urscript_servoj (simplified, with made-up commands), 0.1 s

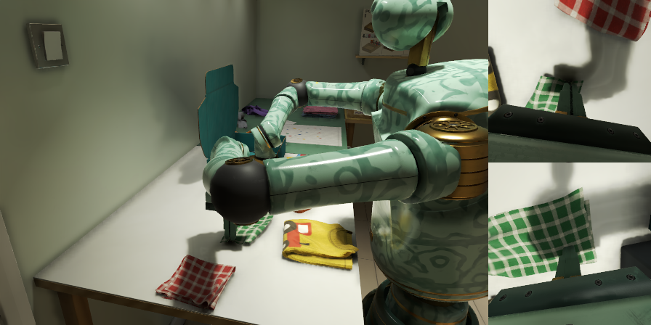R joints 104 27 -106 111 111 -91 112, 449 -86 794, -1 -1 -100, 1 -100 1, 0. L joints 99 28 -99 102 -126 96 136, 500 98 798, 1 0 -100, 100 0 1, 2. Torso joints 211. Base. Camera 284 767 1266, 24 -90 -37, -97 -26 0
right: servoj([1.8091, 0.4683, -1.8451, 1.9423, 1.9337, -1.5845, 1.9472])
right: rq_move(255)
left: servoj([1.7317, 0.4933, -1.7224, 1.7784, -2.1966, 1.6702, 2.3718])
left: rq_move(251)
set_torso([0.211])
set_base([0.000, 0.000, 0.0000])

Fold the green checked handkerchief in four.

right: servoj([1.8058, 0.4678, -1.8460, 1.9395, 1.9298, -1.5830, 1.9452])
left: servoj([1.7496, 0.4842, -1.7121, 1.7664, -2.1672, 1.6951, 2.3515])
left: rq_move(255)
set_base([0.000, 0.000, 0.0002])
